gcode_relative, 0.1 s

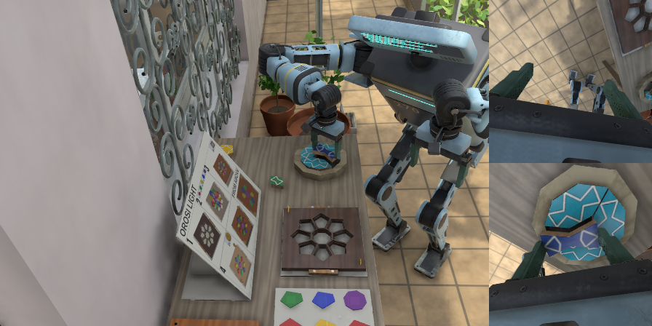R 422 -166 76, 0 -1 -100, 5 -100 1, 82. L 517 255 279, 0 0 -100, 0 -100 0, 110. Base. Camera 1395 616 1085, -48 -60 -64, -72 69 -11

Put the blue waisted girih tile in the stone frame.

T1 G91 G1 X0.1 Y0.1 Z-1.9 A0.0 B0.0 C0.0 S71.9
